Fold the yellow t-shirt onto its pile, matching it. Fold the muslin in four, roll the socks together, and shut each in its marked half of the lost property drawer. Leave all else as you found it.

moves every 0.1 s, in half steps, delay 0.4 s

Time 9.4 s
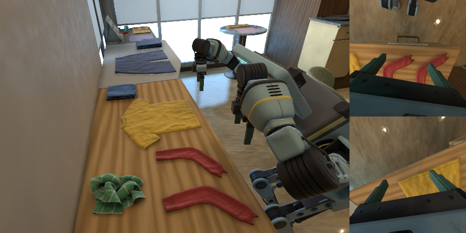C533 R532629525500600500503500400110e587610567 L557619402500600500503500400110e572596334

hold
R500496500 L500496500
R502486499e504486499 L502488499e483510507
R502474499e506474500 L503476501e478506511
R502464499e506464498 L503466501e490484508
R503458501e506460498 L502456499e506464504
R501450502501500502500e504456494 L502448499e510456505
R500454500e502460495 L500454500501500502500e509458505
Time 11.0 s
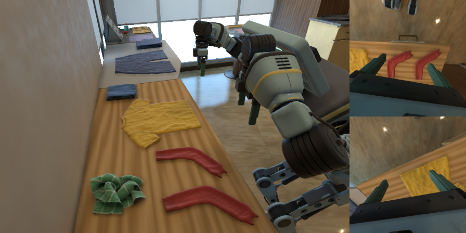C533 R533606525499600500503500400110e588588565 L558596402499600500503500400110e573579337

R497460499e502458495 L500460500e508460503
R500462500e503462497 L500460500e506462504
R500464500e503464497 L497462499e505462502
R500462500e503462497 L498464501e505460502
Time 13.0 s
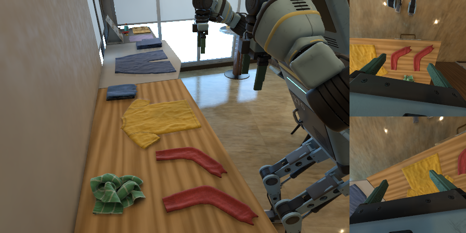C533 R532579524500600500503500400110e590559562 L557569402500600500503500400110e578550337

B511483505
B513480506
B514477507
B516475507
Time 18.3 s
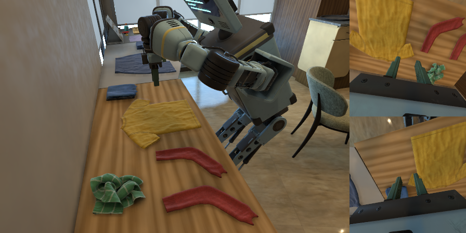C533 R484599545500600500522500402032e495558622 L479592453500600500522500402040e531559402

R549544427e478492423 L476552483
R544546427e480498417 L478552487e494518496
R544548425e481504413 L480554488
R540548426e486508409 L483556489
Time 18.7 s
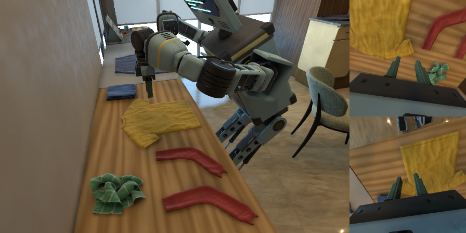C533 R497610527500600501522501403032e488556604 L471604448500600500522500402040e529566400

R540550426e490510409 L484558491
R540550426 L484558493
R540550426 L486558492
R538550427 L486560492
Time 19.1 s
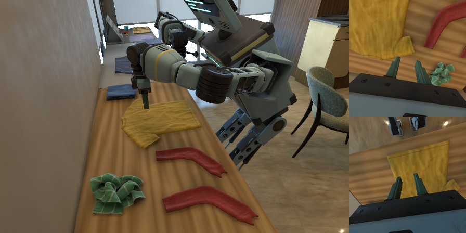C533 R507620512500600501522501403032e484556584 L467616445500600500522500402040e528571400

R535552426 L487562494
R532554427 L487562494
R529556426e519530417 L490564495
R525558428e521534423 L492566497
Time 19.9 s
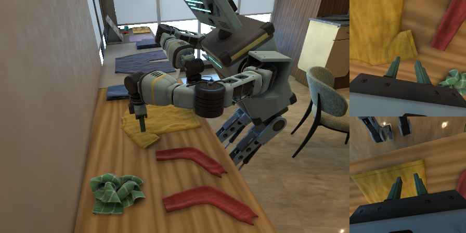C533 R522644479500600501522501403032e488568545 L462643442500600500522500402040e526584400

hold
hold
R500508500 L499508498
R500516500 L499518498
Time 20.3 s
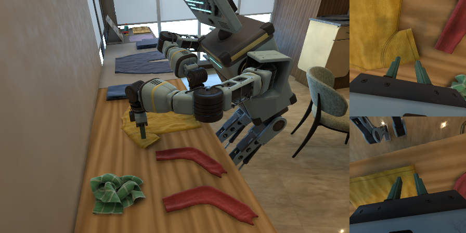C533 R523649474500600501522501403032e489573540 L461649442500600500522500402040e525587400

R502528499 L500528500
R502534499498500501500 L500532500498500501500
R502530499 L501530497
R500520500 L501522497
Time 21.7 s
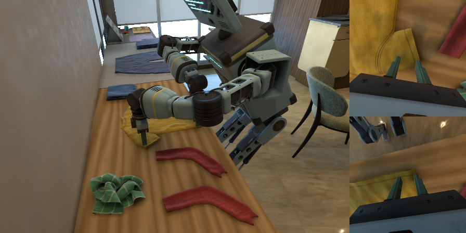C533 R524657474500600500522500403032e489578538 L461657442500600500522500403040e525591400

R500506500 L500508500
R500506500 L500508500
R500506500 L500506500
R500506500 L500506500
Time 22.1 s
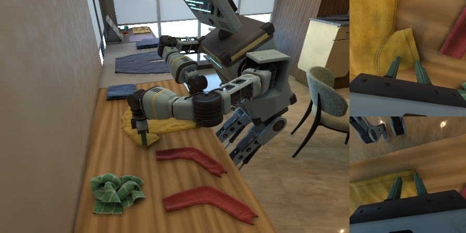C533 R524658474499600500522500403032e489578538 L461658442500600500522500403040e525592400

R500506500 L500506500
R500506500 L500508500
R500504500 L500508500
L500508500
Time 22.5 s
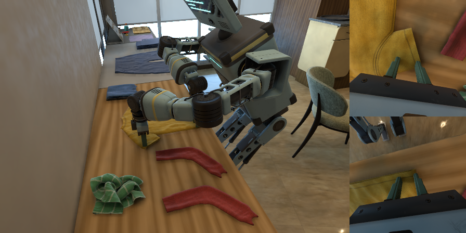C533 R524659474500600500522500403032e489579538 L461660442500600500522500403040e525592401

hold
hold
R500504500
hold
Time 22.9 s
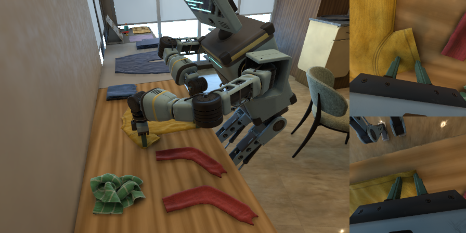C533 R524660474499600500522500403032e489580538 L461660442500600500522500403040e525593401

L500506500
hold
R500506500
R500506500499500498500
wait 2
R498504501500500500493 L500506500500500500493
R499504503 L500506504
R498506505500500500493 L498506507
R497506508 L497506510501500497493
R497506508500500500493 L498508512
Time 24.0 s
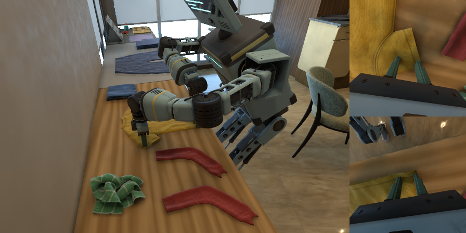C533 R524660474500600500522500403030e489580538 L461660442500600500522500403040e525593401

R497504510 L498506512500500500493
R497506510500500500496 L498506512
R497506510 L497508510500500500493
R497504508500500500497 L498506512
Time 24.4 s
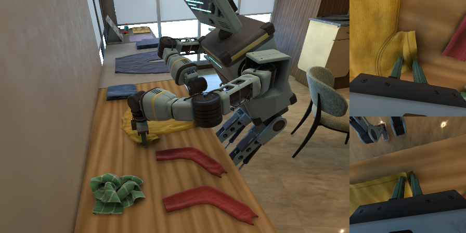C533 R523660475500600500522500403012e488580539 L461660443500600500522500403026e524593402

R496506506 L498506507500500500496
L500508504
L501508502502500499497
hold
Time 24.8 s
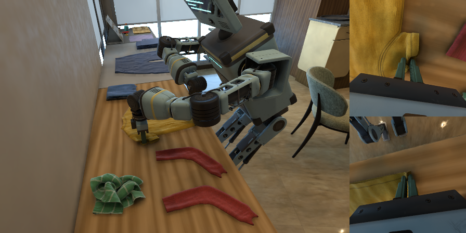C533 R523660476500600499522500403005e488579540 L460660445500600499522499403012e523593403

R499504503500500500504 L500506500
hold
L500506500500500500497
hold
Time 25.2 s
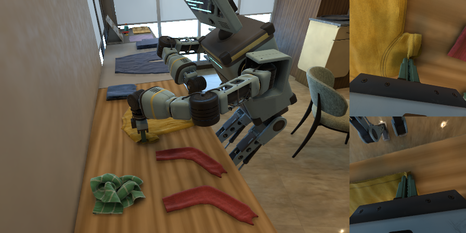C533 R523660476500600499522499403004e487579541 L460660446500600500523500403002e523593403

hold
L500506500500500500504
hold
hold
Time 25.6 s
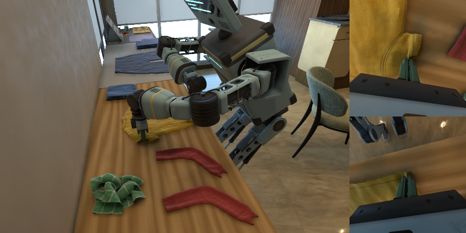C533 R523660477500600499523499403004e487579541 L460660446500600500523500403002e523593403

hold
R499502503499500498500 L501498502
R499498503497500497500 L499486503
R499492503495500498500 L498472507499502498500
R498486505490500497500 L499460513
R498484507488500496500 L497460519496500501500
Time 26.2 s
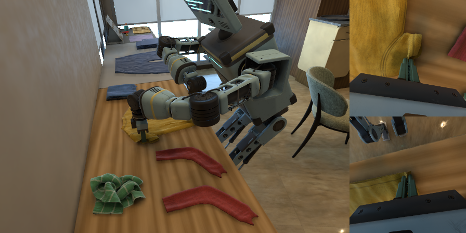C533 R523660477500600499523499403004e487579541 L460660446500600500523500403002e523593403

R497486508486500497500 L495460521491500504500
R497488510486500497500 L495464526489500504500
R497488510486500497500 L492468529490500506500
R498490512483500496500 L491472532489500504500
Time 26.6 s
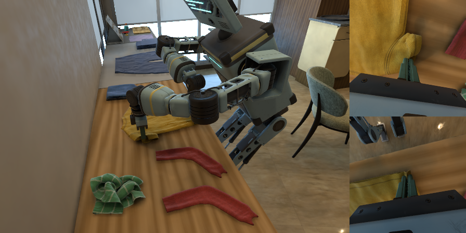C533 R523658478502600494523493403004e485579546 L460654448500600499522499402002e522589404

R498492512481500495500 L492476533486500503500
R499492513481500495500 L492480535486500503500
R498494512481500497500e489502543 L493482537486500503500
R496496512483500496500 L491484538486500503500
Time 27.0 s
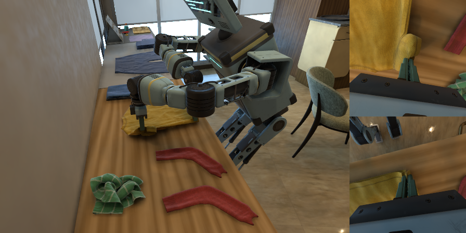C533 R522655479504598483522482404004e482578554 L459646453496600491522492403002e518585409

R496496512483500496500 L492488540486500503500
R496496512483500496500 L492492540486500501500
R498498512481500497500 L490494540486500501500
R498500512481500497500 L490500540486500503500
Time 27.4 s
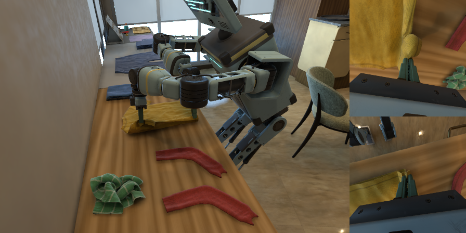C533 R522653482507595469522468408004e479580564 L457641461494598481523483404002e513581418

R499502513483500496500 L492506540488500503500
R498502512485500495500 L492510540488500503500
R498504512485500495500 L492514540488500503500
R498506512483500496500e502524542 L491518538488500503500
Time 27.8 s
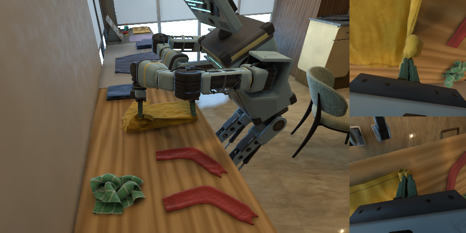C533 R521653485510590457520456413004e477584574 L455640470493595471523473406002e508580430

R498504512483500496500 L492520535488500503500
R497504510483500496500 L492522535487500501500
R497506510483500496500 L493526533487500501500
R497506510484502498500 L493526533489500500500
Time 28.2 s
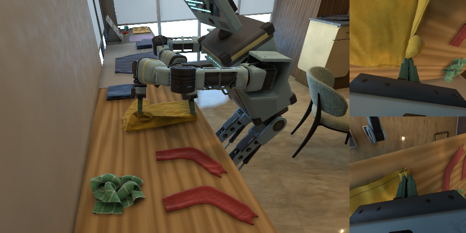C533 R520653487513584447519445418004e477589584 L453642478491592462524465409002e505581442

R497506510486502497500 L494530528491500499500
R499506509488500496500 L495534526491500499500
R498508507488500496500 L495536521491500499500
R500506504488500498500 L497530514494500500500
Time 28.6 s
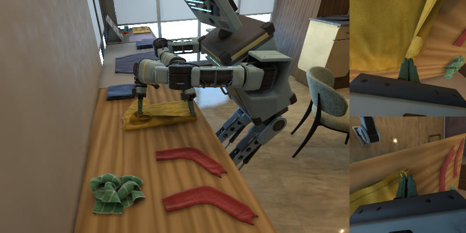C533 R520655490515576437517435426004e478596593 L451647486491588454524457413002e504585454

R499504503491500499500 L499522509496500500500
R500502500 L499512503
hold
R500500500
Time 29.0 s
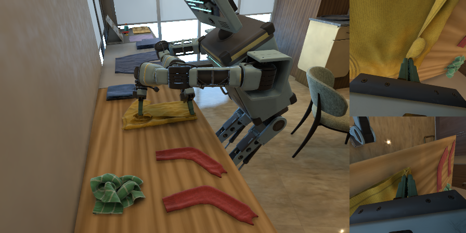C533 R519656491516569430515428432004e480602600 L450655491492585448524451416002e504590464

hold
R500500500500500500512 L500500500500500500514
hold
hold
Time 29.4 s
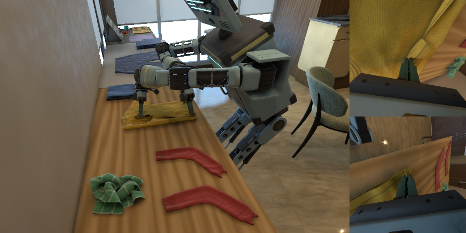C533 R519656492517567428515426434004e481603601 L450657492492584447524450417002e504592465

hold
hold
hold
hold
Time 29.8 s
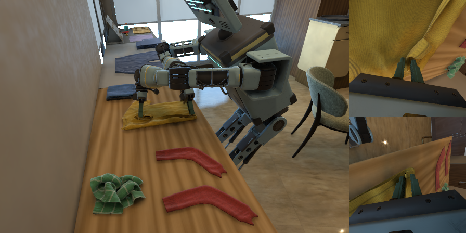C533 R519656492517567428515426434016e481603601 L450657492492584447524450417016e504592465

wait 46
Le499518496
Le501528491
Le502530493
Le501528497
R501498502 L501498502500498500500
R500496504 L500494504
R498492512e499480509 L497490514501498502500
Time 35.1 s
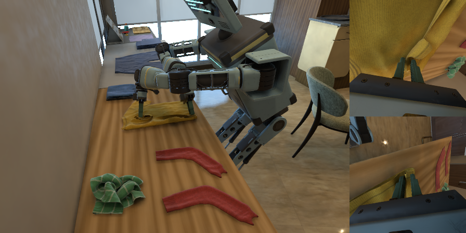C533 R519656492517567428515426434016e481603601 L450657492492584447524450417016e504595464

R498492518503498501500e499474509 L495492521503500501500
R497490520504498500500 L495494526504500500500
R495492521504500500500 L494496524e506508526
R494494524504500500500 L497498519e504510522
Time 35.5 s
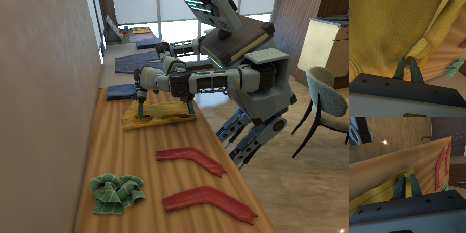C533 R519655493517567428515426434016e481601602 L450656493492585447525450417016e504598465

R494496524504500500500
R496496517
L497500499
hold
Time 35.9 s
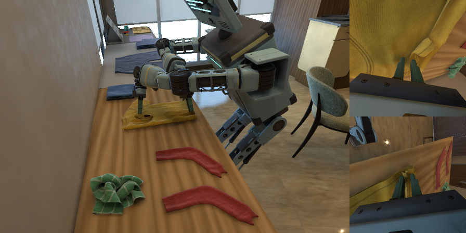C533 R518654498517570430516428432016e481596606 L449655498492586449525452416016e505599470

hold
hold
R500496500503500501500 L502490499506500500500
R501492497505500502500 L505480496513502501500
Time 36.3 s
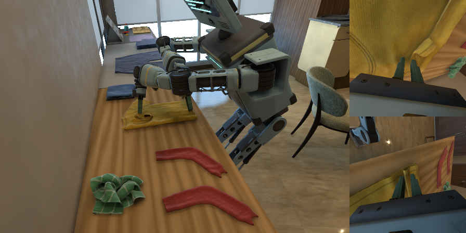C533 R518653500516570431516429431016e482594608 L448655498492586449525452416016e505599470

R503488490510500503500 L508474486520502501500
R504488483512500502500 L513472478524502501500
R505492481512500504500 L516478470527502502500
R505498481512500504500 L519492467527502502500
R506500478510500503500 L520500464524502501500
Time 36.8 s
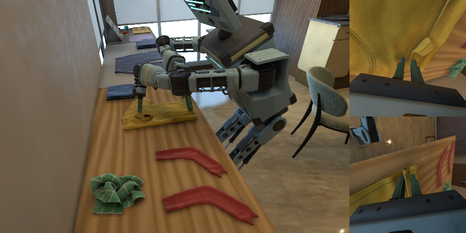C533 R518652499516572433516431430016e481592604 L449652498491589455524458413016e504597462

R508502477507500502500 L519500460522502500500
R506504478505500502500e495492459 L518500459520502501500
R506504476505502502500 L519502460520500501500
R506508476504500500500 L518512463519500499500
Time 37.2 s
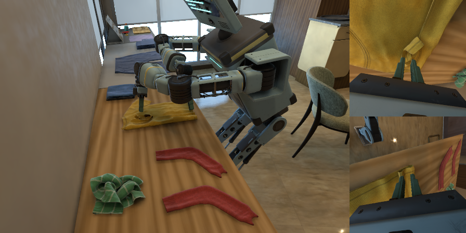C533 R519651496514578439518437424016e479589597 L452648492489595471524474406016e504597447

R506512478504500499500 L514522469515502500500
R506516483 L511536479513502501500
R503516490 L506540489510500503500
R500516506 L500534511505500502500
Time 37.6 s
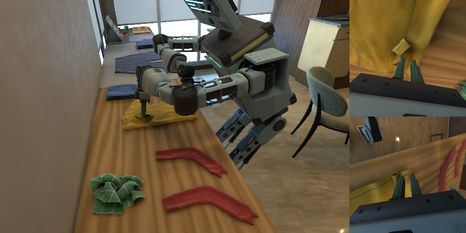C533 R521651490513581443518442421016e477587586 L457649482487598488523491403016e510601426

R495512521 L493520533
R494508528 L490510547
R494502528 L489502549
R494500528e504488526 L489500549
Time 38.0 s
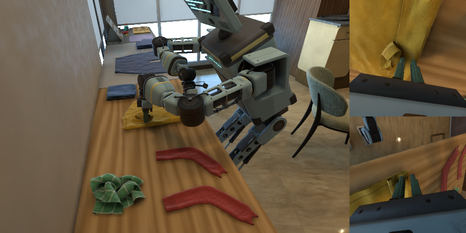C533 R522654487513582444518443420016e477590583 L459655478486599496522499402016e514605420

R496500527e504488526 L487500550
R495502526 L489500549
R493502526 L489500549
R493500526 L489500549
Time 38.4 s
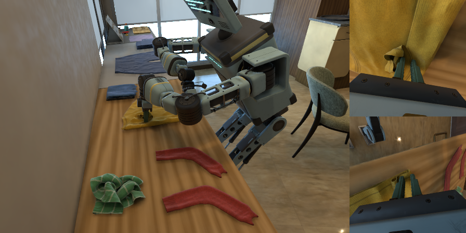C533 R520656493513582444518442420016e477590590 L457658488486599497522500402016e510607430

R495500526 L489500547
R495500521 L491500538
R497500514 L496500527
R498500507 L497500514
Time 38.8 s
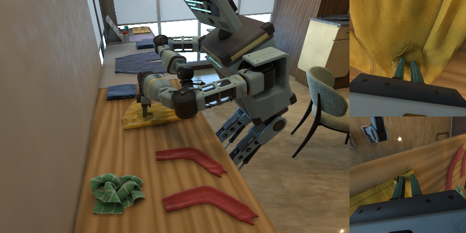C533 R519656499513582444518442420016e479589596 L454658499486599497522500402016e507606440

hold
hold
hold
hold
